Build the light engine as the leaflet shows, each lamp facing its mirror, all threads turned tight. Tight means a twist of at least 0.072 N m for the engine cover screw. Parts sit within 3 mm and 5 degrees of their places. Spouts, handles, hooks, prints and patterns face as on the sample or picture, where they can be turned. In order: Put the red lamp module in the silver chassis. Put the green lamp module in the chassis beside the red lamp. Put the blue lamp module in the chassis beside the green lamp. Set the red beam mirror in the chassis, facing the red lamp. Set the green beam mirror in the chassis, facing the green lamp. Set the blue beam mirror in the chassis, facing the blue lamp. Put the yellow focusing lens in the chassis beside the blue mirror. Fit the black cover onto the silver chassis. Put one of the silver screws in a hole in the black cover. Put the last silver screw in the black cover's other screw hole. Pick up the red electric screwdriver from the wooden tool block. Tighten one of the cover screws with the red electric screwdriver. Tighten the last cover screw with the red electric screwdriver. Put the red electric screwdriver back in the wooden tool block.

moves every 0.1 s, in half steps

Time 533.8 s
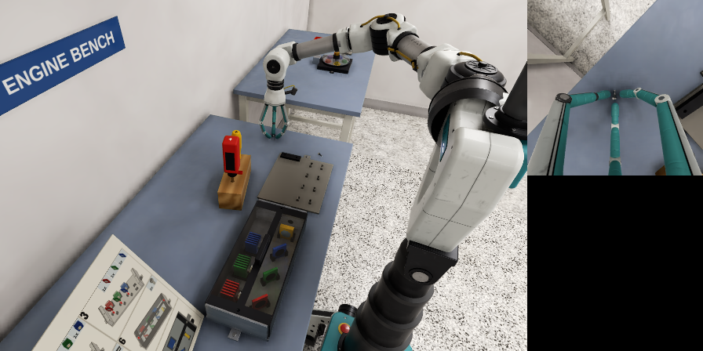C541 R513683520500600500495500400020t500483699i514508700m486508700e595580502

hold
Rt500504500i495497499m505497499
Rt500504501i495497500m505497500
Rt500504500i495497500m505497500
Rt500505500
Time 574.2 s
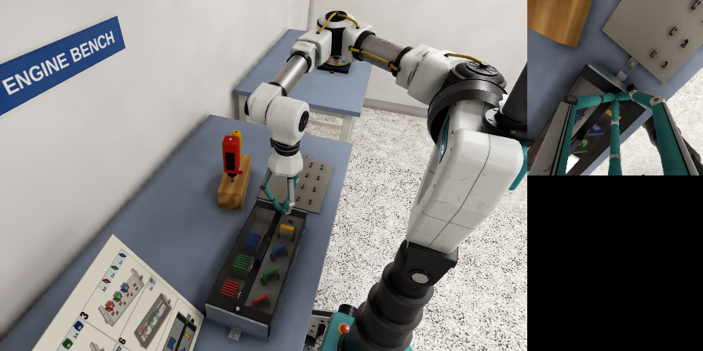C541 R516666405500600500598500481002t500494699i506503699m493504699e552574483

hold
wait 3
R501490496
R501482496502498501500
R501476496502492499500
R501478496504482495500
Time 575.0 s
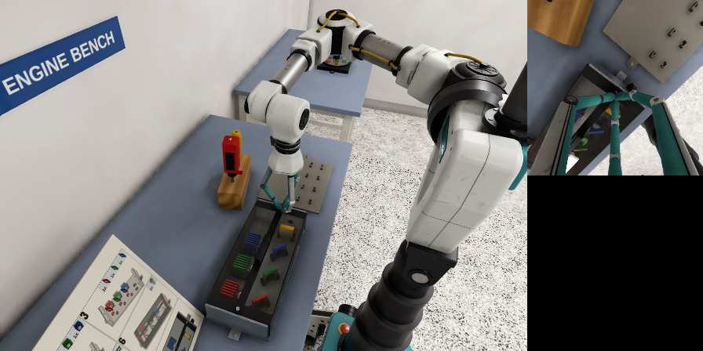C541 R516664404500600501598500482002t500494699i506503699m493504700e551573483

R499484496506470493500
R497488497507460489500
R497490495508452488500
R499492496507446483500
R499492496507438481500
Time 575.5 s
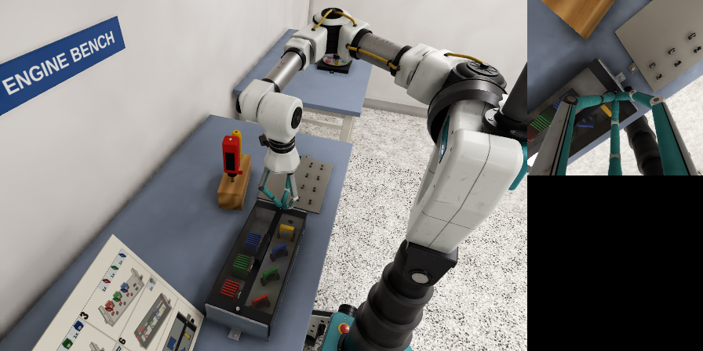C541 R516661405507600506599492511002t500494699i506503699m493504700e547571479

R499492496506432479500
R499490498504426476500
R499490498503424474500e468496466
R498492499502424471500e471496469
R498494499500424469500
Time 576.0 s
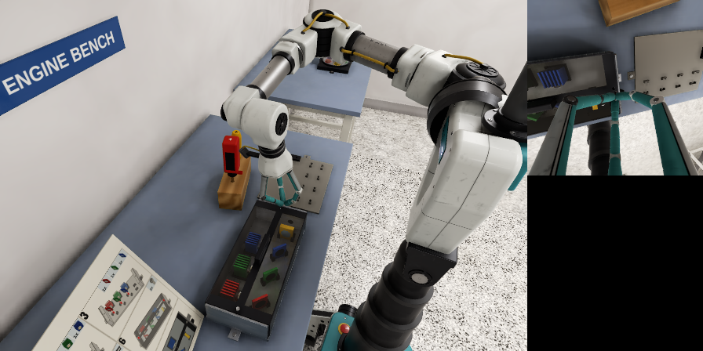C541 R517660405519597516577475558002t500494699i506503699m493504700e540571472

R498496501498426468500
R499500502497426466500t500505498i492497497m509494495
R499500504495428465500
R499502504491428464500
R499504502490430462500e474500466
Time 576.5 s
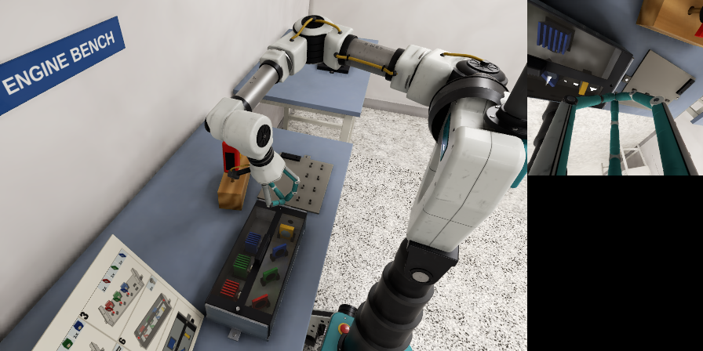C541 R517659407531591527529464589002t500494699i506504699m493503699e533573464

R499506502490434462500e473488462
R498506499491442464500m510496497
R496504499489450470500e478490465
R501510498492462477500e485490473
R501514498494474484500i493495497m510495496e487490478
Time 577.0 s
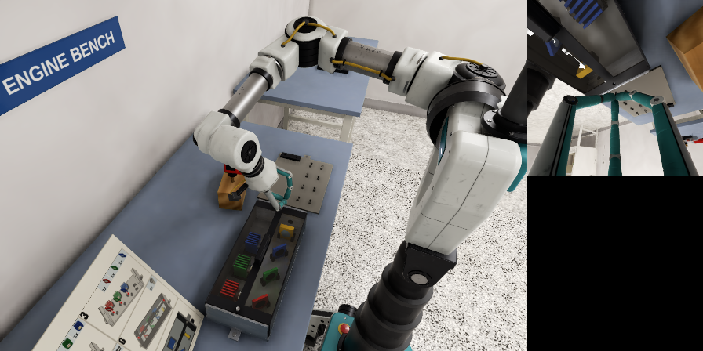C541 R517661408540585535482470594002t500494699i506504699m493504699e528571457

R501512498496486491500e494494486
hold
hold
hold
hold
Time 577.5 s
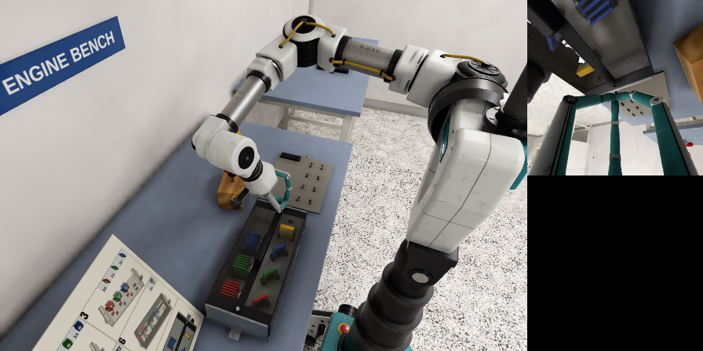C541 R517662408541584536474472593002t500494699i506504699m493504699e527570455

hold
R500502492
R499506489
R499508489
R498508491
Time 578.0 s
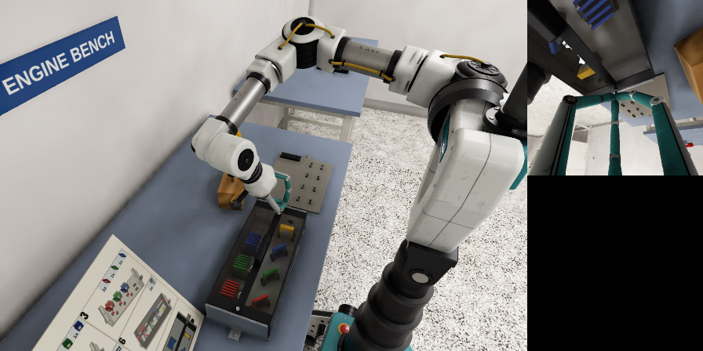C541 R517663407541584536475472593002t500494699i506504699m493504699e527571454

R499508496
R501508496
R501506498
R501506496
R499504496
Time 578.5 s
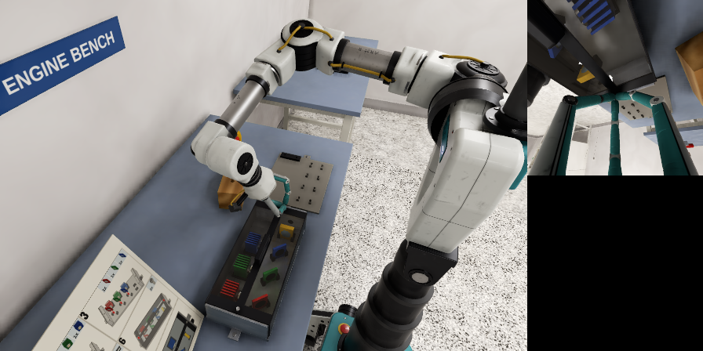C541 R516665407541584536475473593002t500494699i506504699m493504699e526572453

R497504495
R495502495
R495500495
R493500494
R492500492
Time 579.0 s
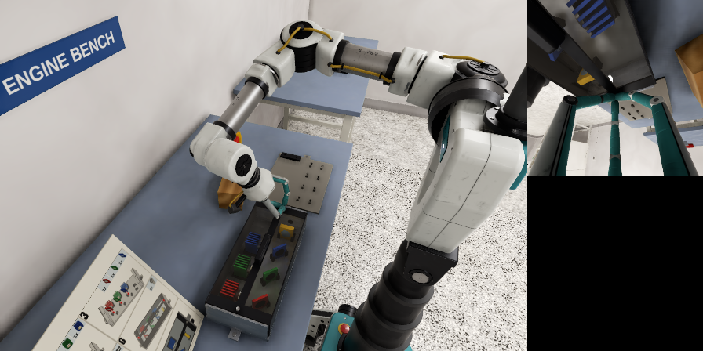C541 R516666407542583536475472593001t500494698i505503699m492504699e526572453

R492500492
R492500490t499503500i495499499m512494496
R492500492t499502500i494497498m513495495
R492502492t500504499m512495496
R492502492m510495496
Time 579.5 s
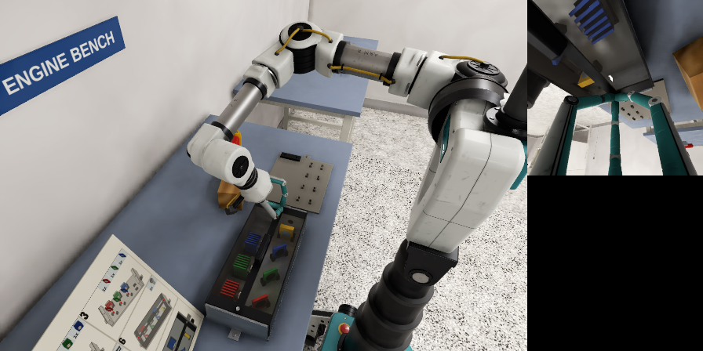C541 R514666406542583536475472593000t500496698i503502698m493505699e525573451

R494498492t500503499i496498498m508495497
Rt500503499i495497498m509494497
R497498495
hold
hold
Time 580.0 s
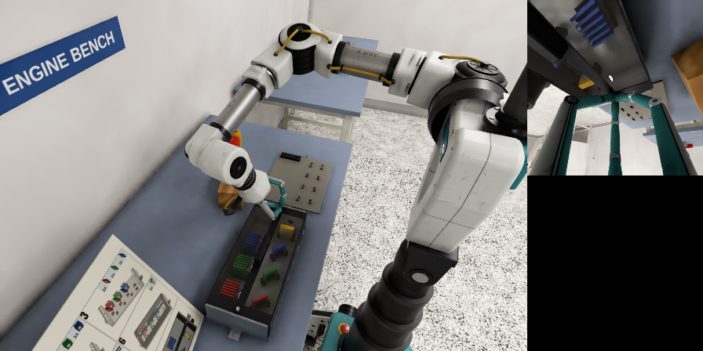C541 R513666405541583536475472593000t500495698i503503698m492505700e524573450

hold
R501494496t500503499i497496498m508495496
R501490496t500498500i502499500m503498498
R501486496t500492501i508503501m497502499
R501486498t500491501i509504501m494503500
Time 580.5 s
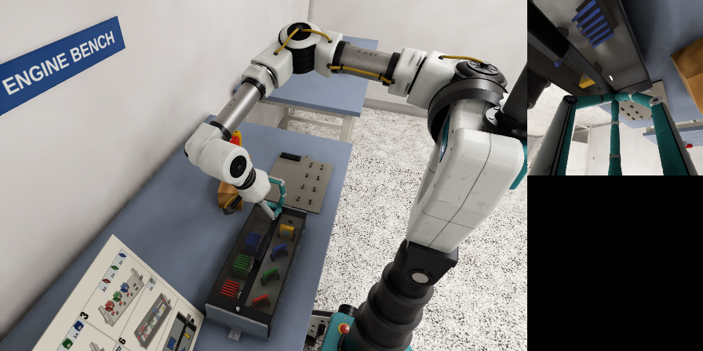C541 R513665405541584536475472593003t500492699i506503699m493504699e525572450

Rt500492501m493504501
R501494498t500497500m497502500
Ri501501500m499501500
hold
hold
R502468499503506505500t500495500i505503500m495503500
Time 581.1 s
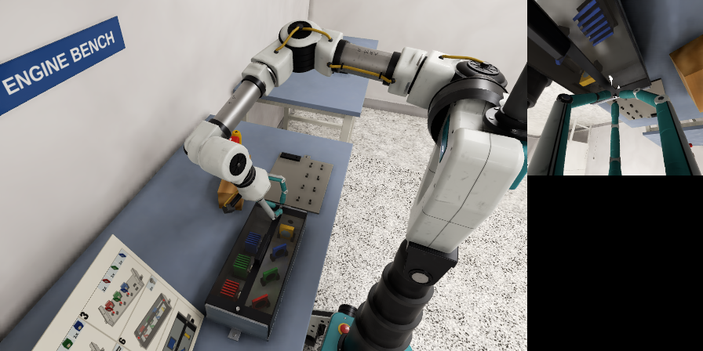C541 R513663405541584536475472593018t500484700i513508700m487508699e525571451

R501440498506516510500t500489500i510506500m490506500
R499418502509534521500t500485500i514508500m487508500
R499416504512552530500t500483500i515508500m485508500
R496420507515564537500t500486500i513507500m487507500
R494424509517570538500e538432535
